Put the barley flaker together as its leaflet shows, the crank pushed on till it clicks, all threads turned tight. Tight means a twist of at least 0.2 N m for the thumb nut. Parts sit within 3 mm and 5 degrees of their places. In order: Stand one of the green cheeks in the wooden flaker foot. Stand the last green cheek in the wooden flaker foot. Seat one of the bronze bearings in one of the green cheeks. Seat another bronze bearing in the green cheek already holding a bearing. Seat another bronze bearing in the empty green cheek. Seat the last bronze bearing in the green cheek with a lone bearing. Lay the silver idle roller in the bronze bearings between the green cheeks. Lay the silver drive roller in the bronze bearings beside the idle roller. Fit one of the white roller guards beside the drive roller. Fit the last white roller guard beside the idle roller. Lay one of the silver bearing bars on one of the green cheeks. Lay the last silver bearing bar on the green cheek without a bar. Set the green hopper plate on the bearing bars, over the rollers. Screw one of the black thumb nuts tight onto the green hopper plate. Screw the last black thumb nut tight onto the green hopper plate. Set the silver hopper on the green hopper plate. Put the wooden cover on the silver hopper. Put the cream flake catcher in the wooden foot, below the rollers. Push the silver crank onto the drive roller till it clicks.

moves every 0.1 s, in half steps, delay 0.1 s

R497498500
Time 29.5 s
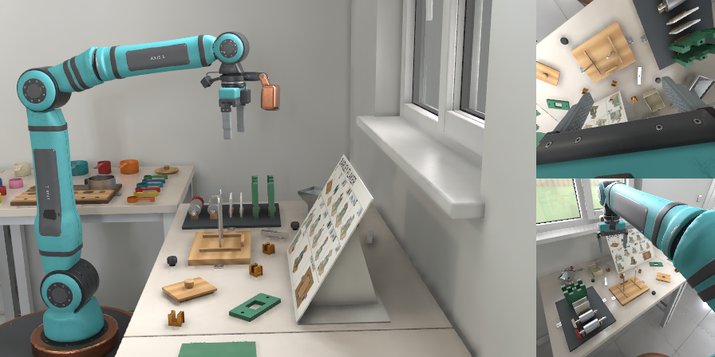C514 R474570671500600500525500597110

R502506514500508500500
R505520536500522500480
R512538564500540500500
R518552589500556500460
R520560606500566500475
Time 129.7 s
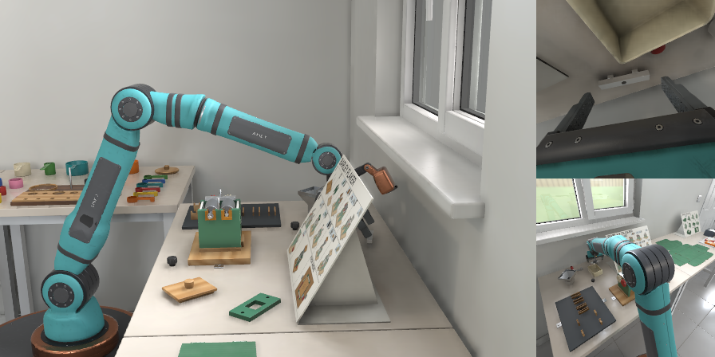C514 R567639664551585488523500597108

R499518499
hold
hold
hold
R499496501500500500460
R499496501500500500460
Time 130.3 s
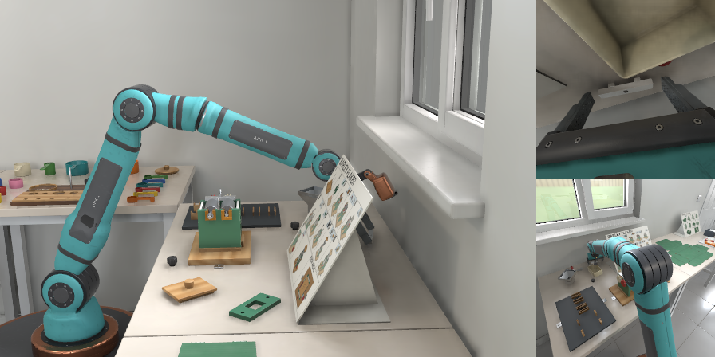C514 R567642664551585488523500597108

R499496501500500500460
R499498499500500500460
R499498499500500500490
R499498499500500500490
R497498500500500500490
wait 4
R490470498500506500500
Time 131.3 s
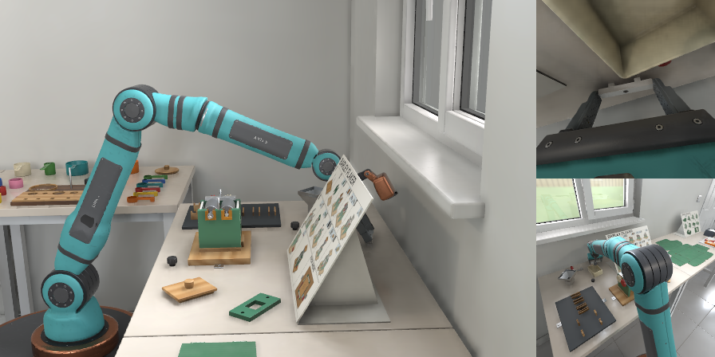C514 R567642664551585488523500597083

R476444497499514499500
R443418497495526494500
R408412497490536492500
R376414494489544494500
R357416492490548495500
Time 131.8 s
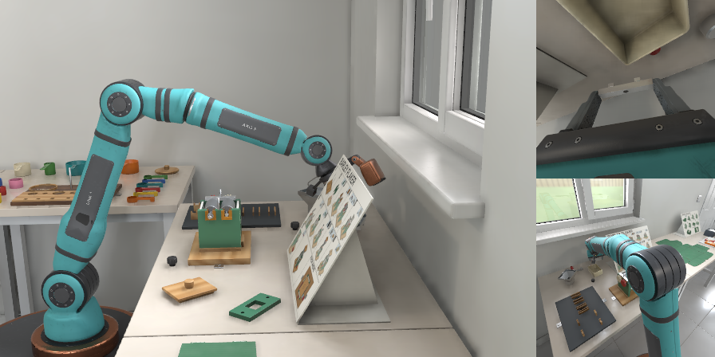C514 R558630664550583478537502593083

R346422485492550497500
R341426477493552498500
R340430467496552501500
R341432461500554503500
R339436454503556503500
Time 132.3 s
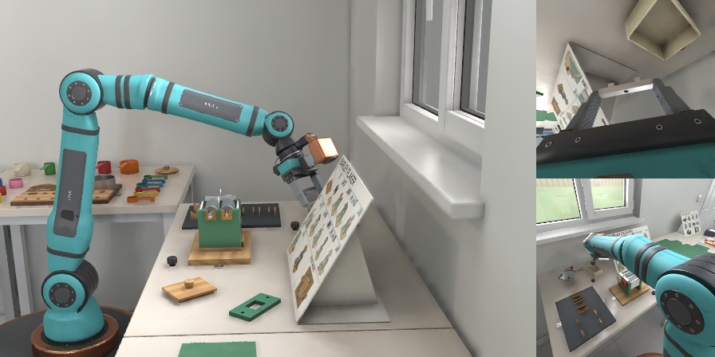C514 R526615660541581457568505573083

R340438451503556503500
R337440448504556502500
R337442448506556503500
R338446447507558502500
R343454448507558502500
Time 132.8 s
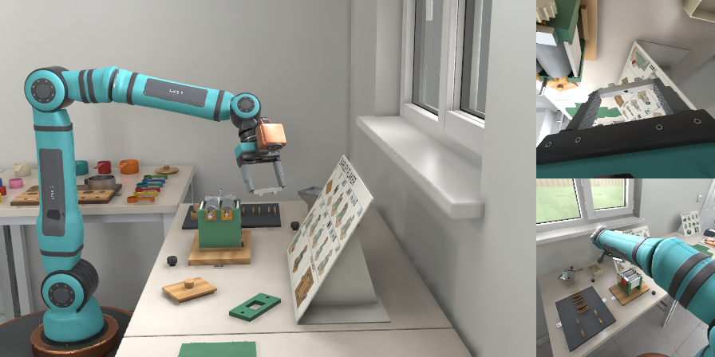C514 R492602650521583448591503541083

R354468452507556499500
R373484458507552499500
R408506470507540499500
R443524482506530500500
R472524490503516500500
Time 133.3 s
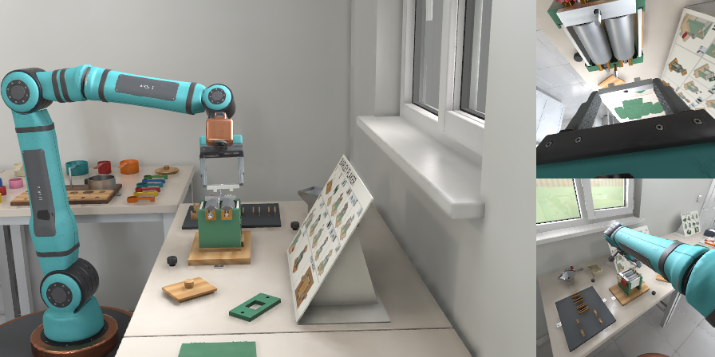C514 R466598641503585448600500506083

hold
R494502500
hold
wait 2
R499506501
R499516501
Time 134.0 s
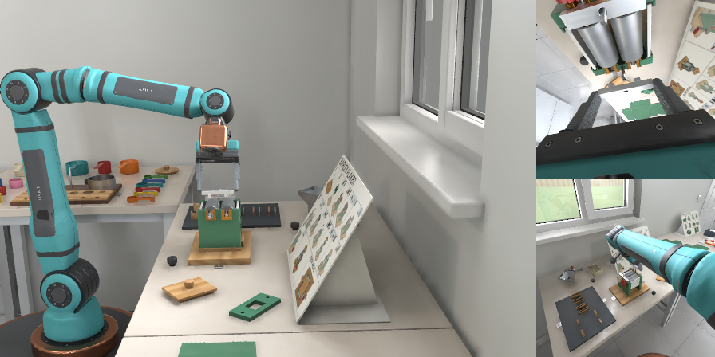C514 R464601640501586449600500501083

R499526501
R497528500
R497528500
R497524500
R500516500
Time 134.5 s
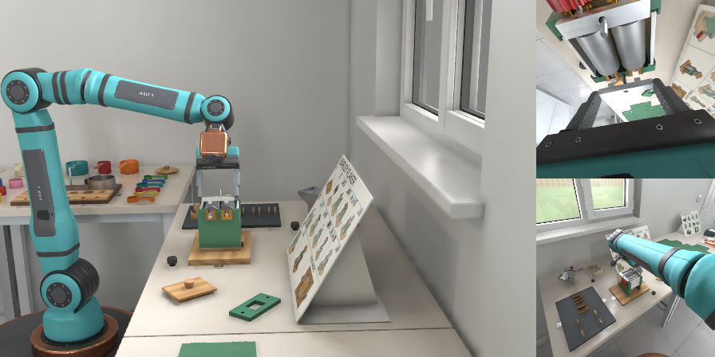C514 R464606640501586448600500501083

hold
hold
hold
R497506500
R499512501
R499518501
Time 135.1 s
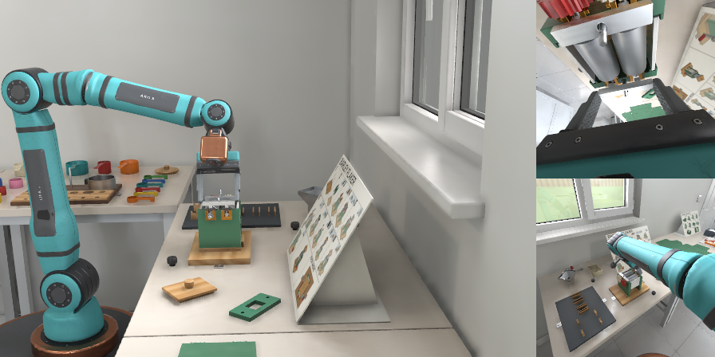C514 R464608640501586449600500501083

R499516501
R499510501
R499504501
hold
R499500501501500499500
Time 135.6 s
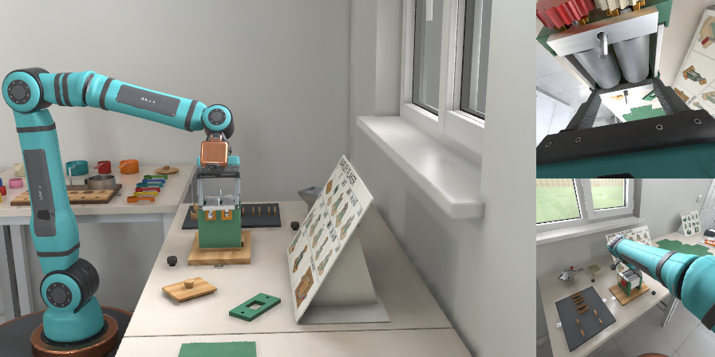C514 R464611640500586448600500501083

hold
hold
R497500500501500499512
hold
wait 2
R499498501
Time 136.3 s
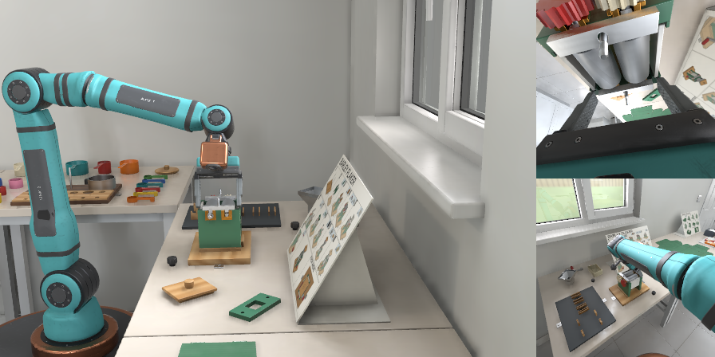C514 R464612640501586449600500501095

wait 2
R499480490501504501500
R500464476506506503497
R507464445511512503500
R514482414517518504497
R524506386521524502500
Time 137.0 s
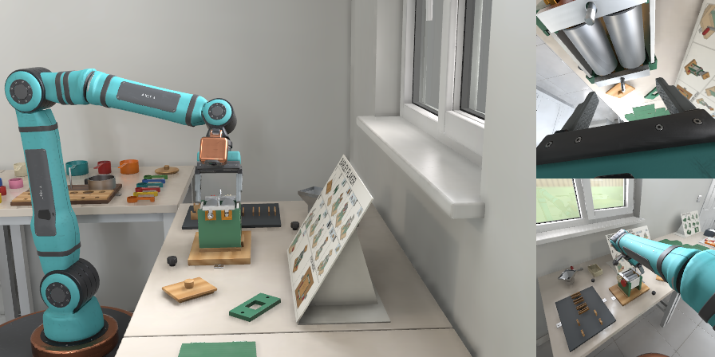C514 R464607635498588452600501497089

R532524368521528500496
R537536362521530497500
R540542359523530495497
R541546360523530493500
R542548362522530491497
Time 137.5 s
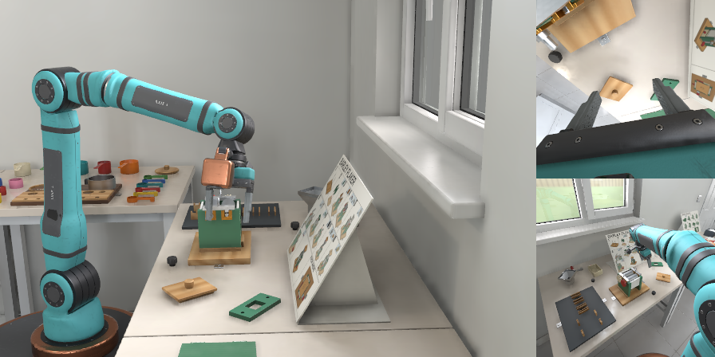C514 R472613608490595470597503477082

R542550362520530490500
R544550363520530490500
R545552365522530488500
R545554368520530487500
R543552378519530488500
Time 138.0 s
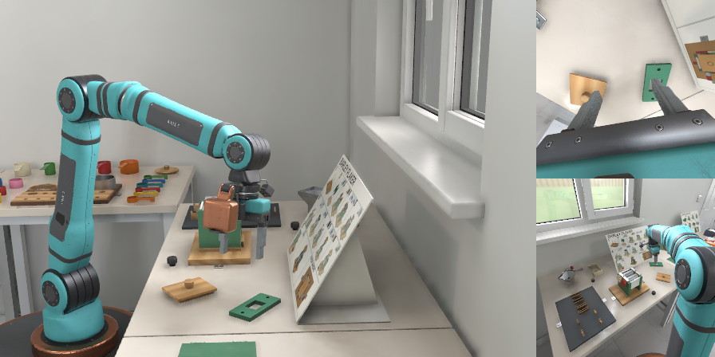C514 R481625578493599488590501457079

R538552393516528488500
R528552423513524488500
R516552453510518491500
R507536478
hold
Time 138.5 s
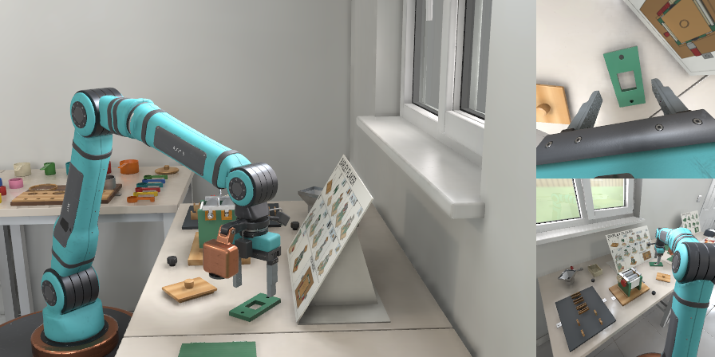C514 R488636560499600500581501441079

hold
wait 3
R498496504
hold
hold
hold
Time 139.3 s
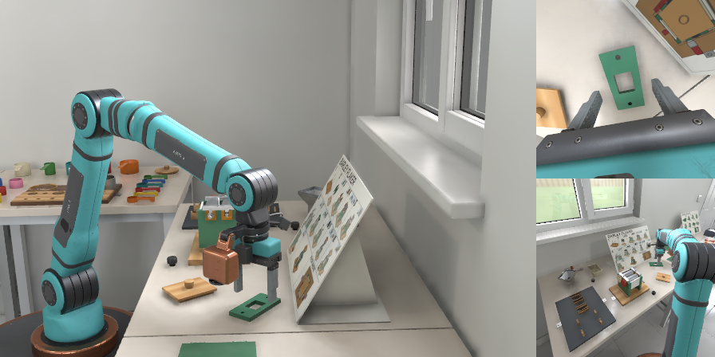C514 R488638559500600500580500441079

R500498503
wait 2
R498514504
R498530504
R498540504
R498536504
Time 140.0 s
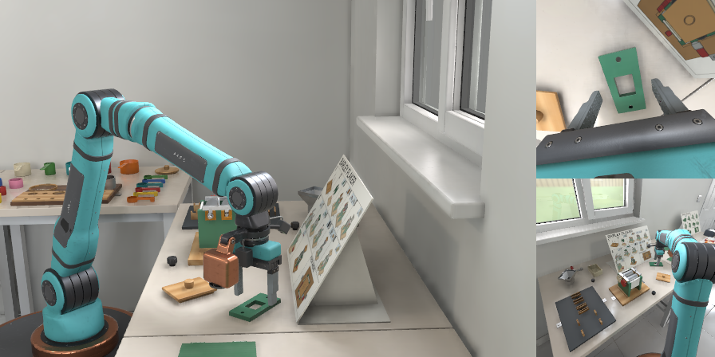C514 R488641560500600500581500441079

R498522504
R500508503499500499500
hold
R499498501
hold
R497498503500500500460
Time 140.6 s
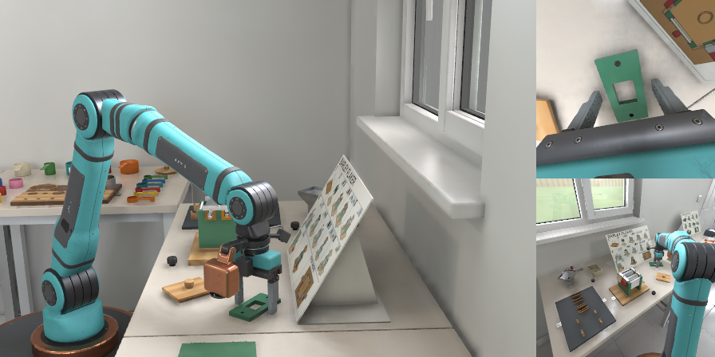C514 R488645560500600500581500441079

R499496501500500500460
R499496501500500500460
R499496501500500500490
R500496503500500500490
R498496504500500500490
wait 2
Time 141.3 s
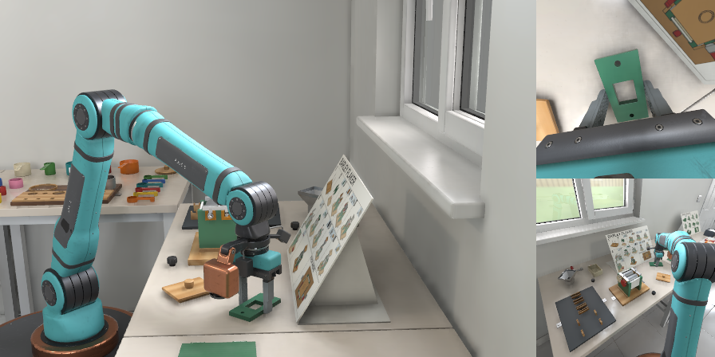C514 R488645560500600500581500441055

R499496501
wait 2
R497470508500498500500
R495446521500494500500
R489422550500488500500
R482414581500482500500
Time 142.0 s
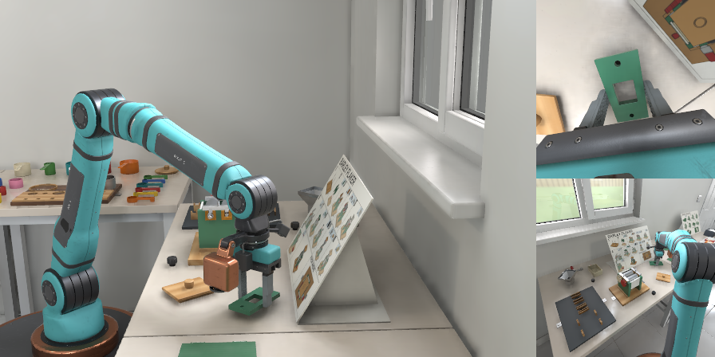C514 R488641561500600500582500442055

R476414611501478499500
R471414626501476499500
R469418636503476500500
R468420640503476500500
R467422643503478500500
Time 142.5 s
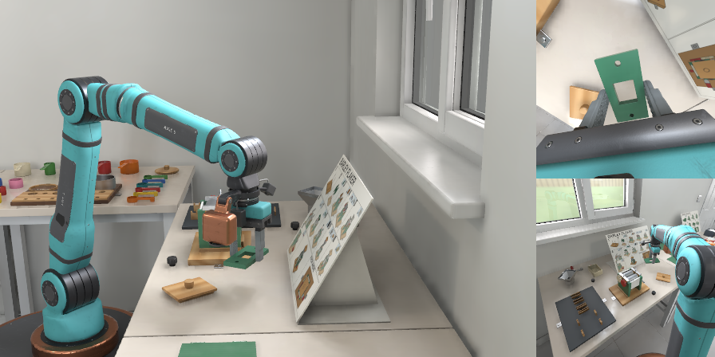C514 R483624585500600501590500456055

R466422641503478500500
R466424644503476500500
R466428644503476500500
R463432647503474500500
R460438647501474501500
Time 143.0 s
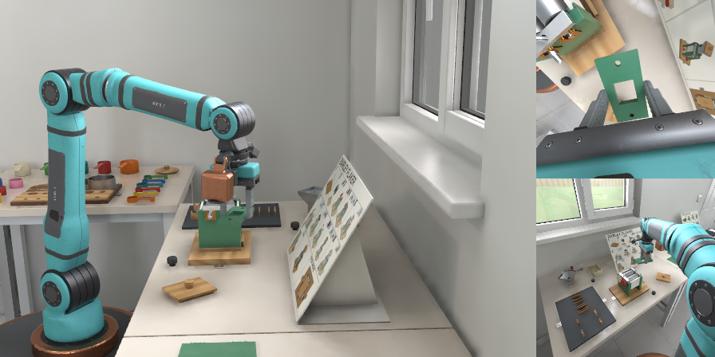C514 R476608615500600502596500472055

R456448645500472500500
R452460641500472500500
R451474628499470499500
R456486610497472500500
R468504578497478500500
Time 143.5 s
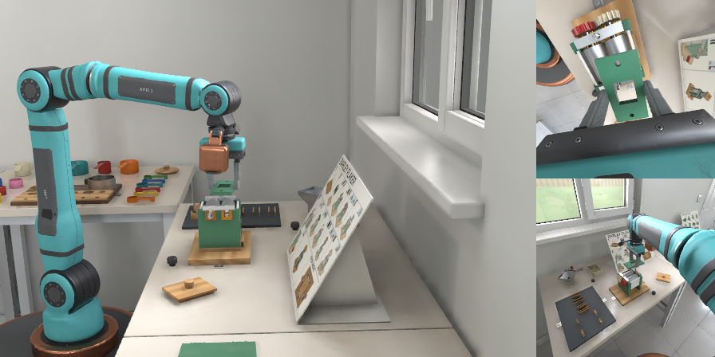C514 R467599644500600501600500492055

R481516547499484499500
R490518522
hold
hold
hold
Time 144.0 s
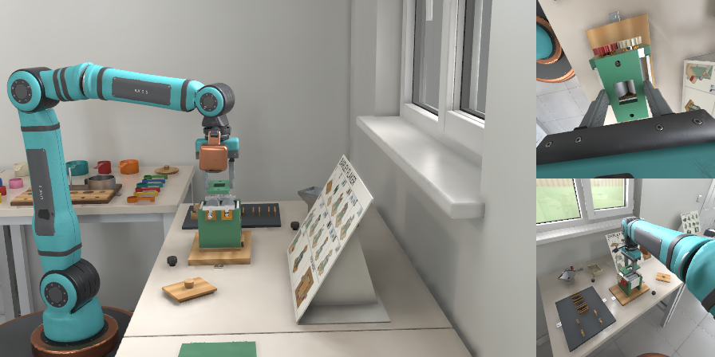C514 R464602652500600500600500501055

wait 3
R499498499
hold
hold
R497498500
hold
hold
R497508500
R497520500
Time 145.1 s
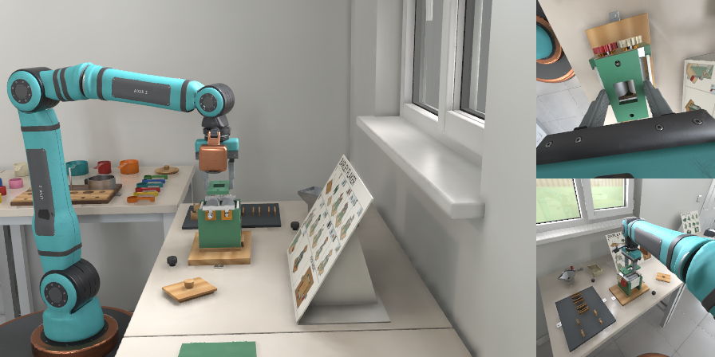C514 R464602652500600500600500501055

R497530500
R499532501
R500530500
R499528501
R499520501
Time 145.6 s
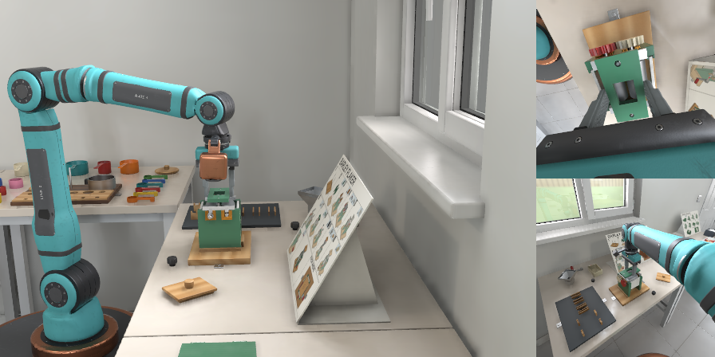C514 R464608651500600500600500501055

hold
hold
hold
R497502500500500500513
hold
hold
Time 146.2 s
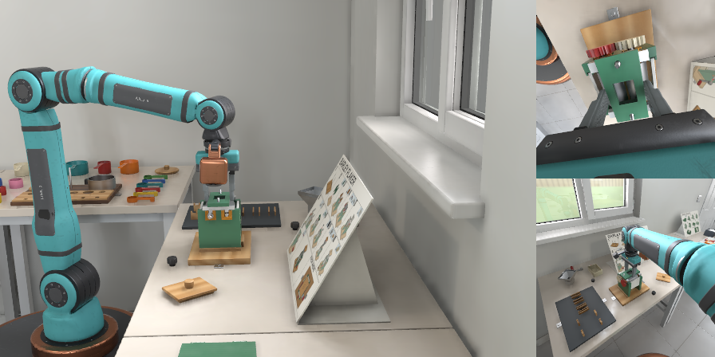C514 R464611651500600500600500501065

hold
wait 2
R500480503500498500500
R503466503500494500500
R511458509501484501500
R523464517500472503496
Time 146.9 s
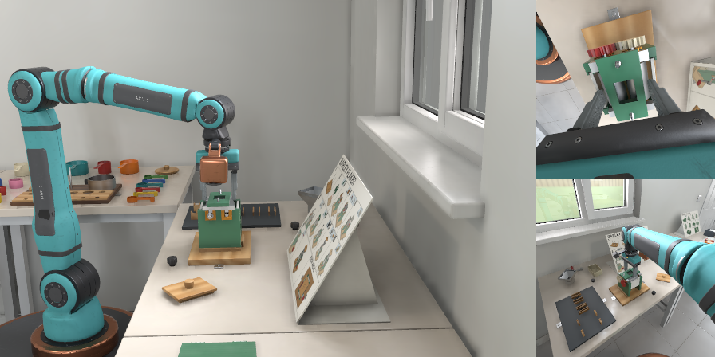C514 R464609652500600500600500502068

R538474530500460503500
R553482538498452504496
R566490549500446503500
R574498555500440503496
R580512562500436500500
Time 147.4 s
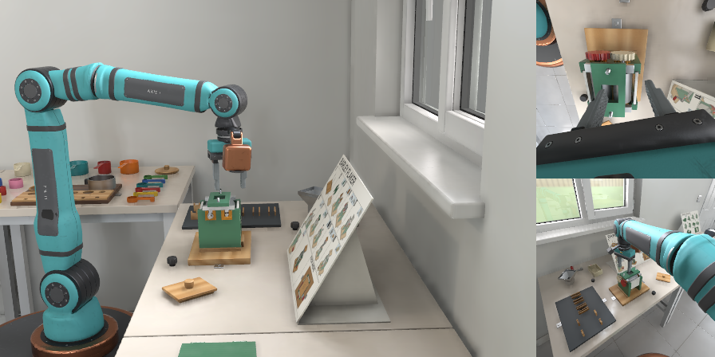C514 R472603657498600499596503530060

R585526566500434500495
R593542573501430499500
R598556578501424499497
R601566584503420497500
R601572584503418497500
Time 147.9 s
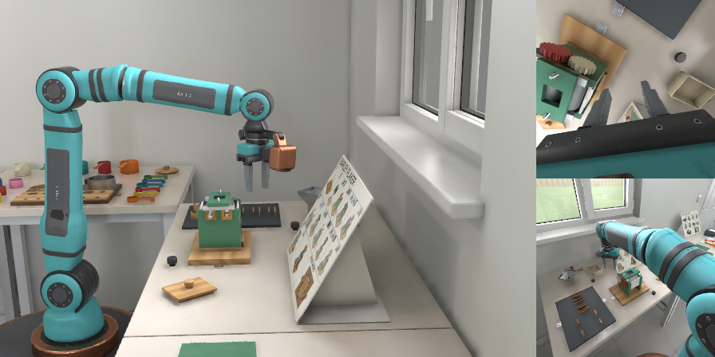C514 R491610671497600498570503572048

R598576584503418497500
R591578577503420497500
R575570565503432497500
R554558548503444497500
R533552530503462497500
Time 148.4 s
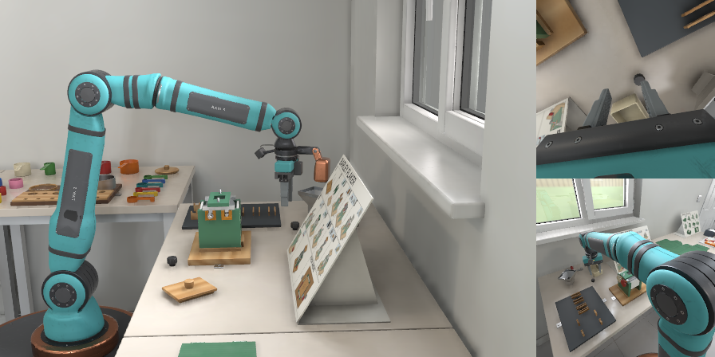C514 R511626688499600498518502598048

R516548515503474497500
R507534505
R501518501501494499500
hold
hold
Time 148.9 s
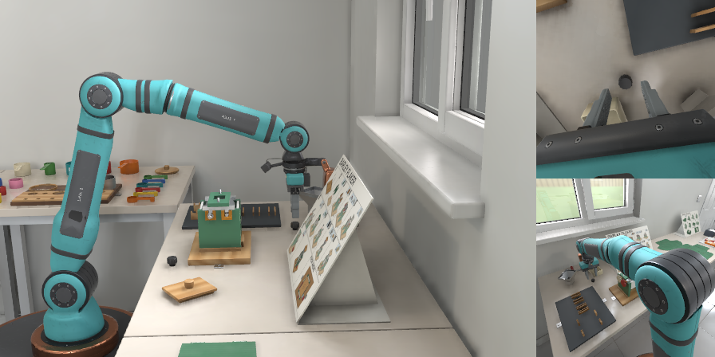C514 R516635692500600500499500600048

hold
hold
hold
R497496497
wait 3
R499520499
R499540499
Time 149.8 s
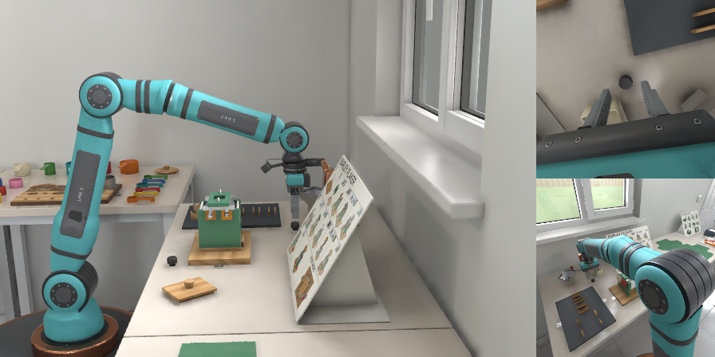C514 R516635692500600500499500600048

R499554499
R499548499
R499530499
hold
hold
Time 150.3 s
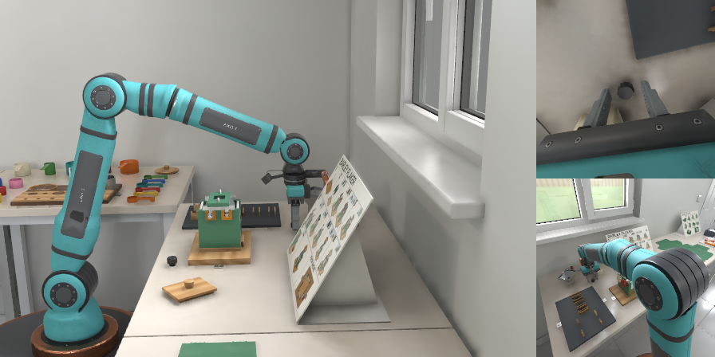C514 R516644692500600500499500600048

hold
R497496500500500500460
R497496500500500500460
R497496500500500500460
R499498499500500500476
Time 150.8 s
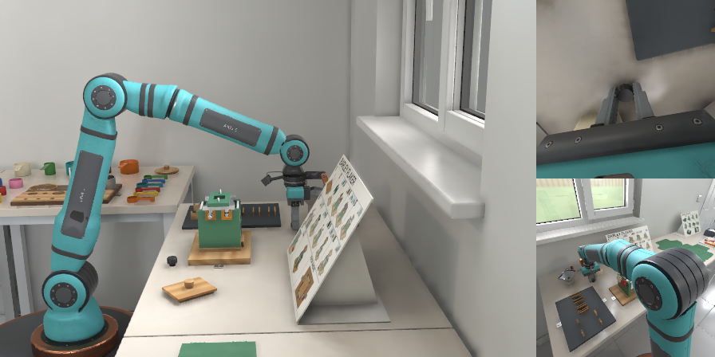C514 R516644692500600500499500600024

hold
hold
R493472495500486500500
R486446488500472500500
R472426472500450500500
R457424455500432500500
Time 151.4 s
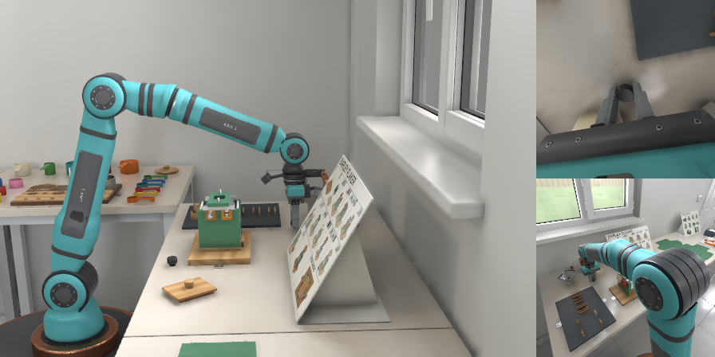C514 R515641691500600500493500600024

R446430444500420500500
R438432437500416500500
R434436433500416500500
R433436432500416500500
R433438429499416501500
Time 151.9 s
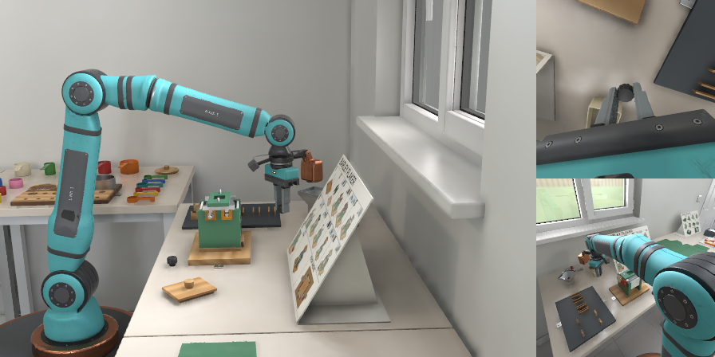C514 R505627680501600500442500581024

R433438429499416501500
R431438427499414501500
R430438429499414501500
R430440429499414501500
R428442430499416501500
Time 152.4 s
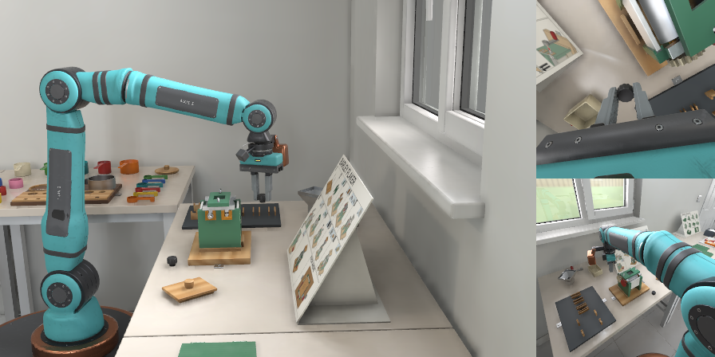C514 R491614665501600500405501532024

R428446430499416501500
R428448430499416501500
R427454431499416501500
R428460433499416501500
R431468439499416501500
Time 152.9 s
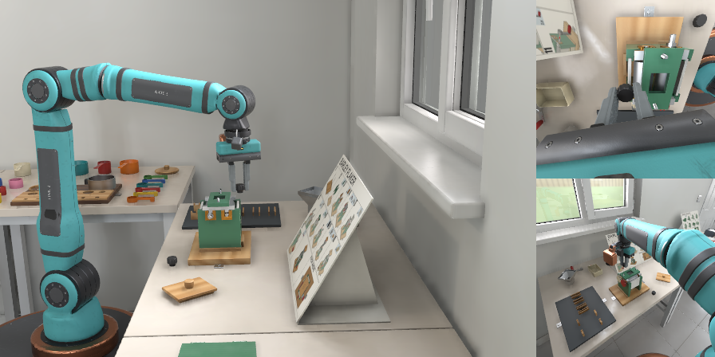C514 R476603651501600500405501470024

R436476444499418501500
R452494459499434501500
R470510476499452501500
R488514489
R494508497
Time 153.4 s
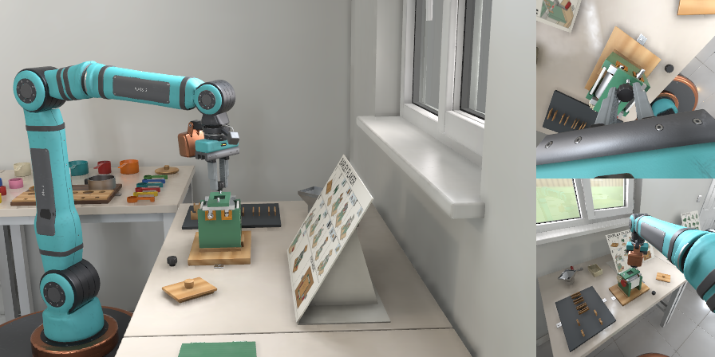C514 R464600640500600501433501426024

hold
hold
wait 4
R499500501500498500500
hold
hold
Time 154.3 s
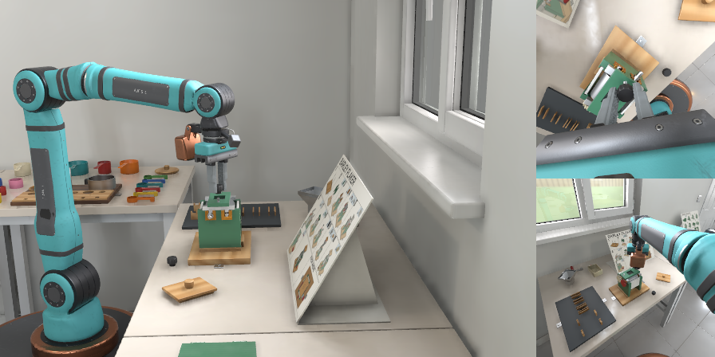C514 R464601640500600500437500423024

hold
R499508501
R500518503
R500526503
R499526501
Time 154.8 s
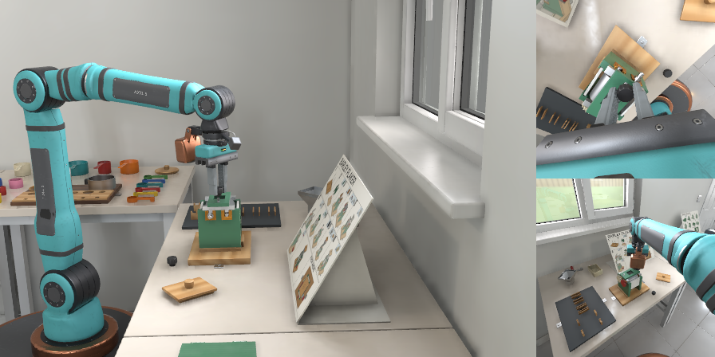C514 R464603640500600500437500422024

R499518501
R499510501
hold
hold
R499502501499546499500
R499502501499590499500
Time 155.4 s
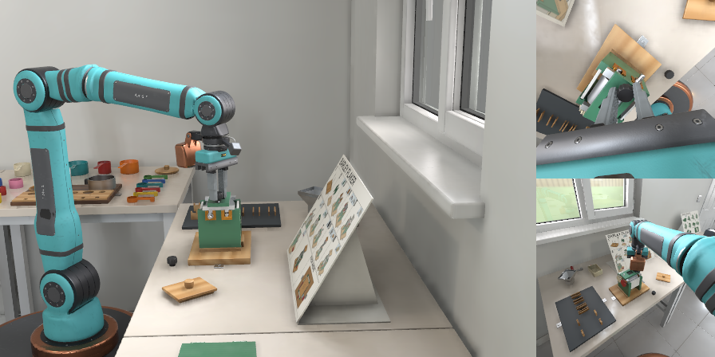C514 R464606640500600500437500422024

R499502501500628500500
R499502501500638500500
R499502501501640499500
R499502501500640500500
R499502501500640500500
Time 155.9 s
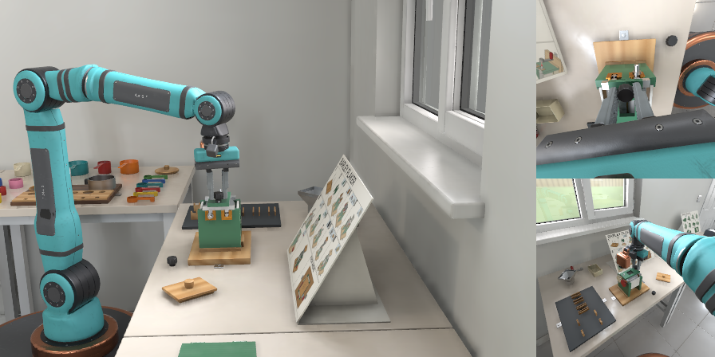C514 R464606640500600500400500491024

R499502501500640500500
R499502501499640499500
R499502501499640499500
R499502501500640500500
R499502501500640500500
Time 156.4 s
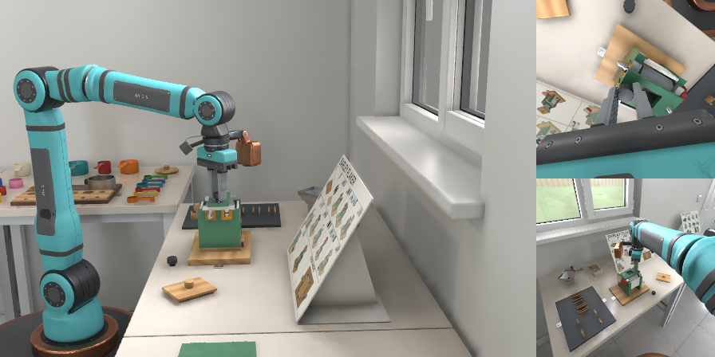C514 R464606640500600500440500580024

R499502501500640500500
R497502503499640499500
R497502503499640499500
R497502503500640500500
R497502503500640500500
